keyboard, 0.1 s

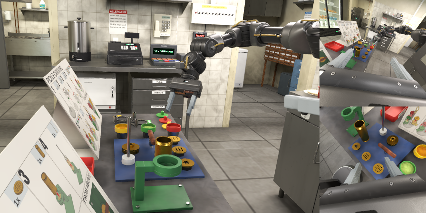R 82 293 943, -28 72 -64, -91 1 41, 68. L 266 102 436, -38 15 92, 92 -8 39, 110. Camera 431, 2 29 96, 100 -5 0

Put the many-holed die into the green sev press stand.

R> a1 f10
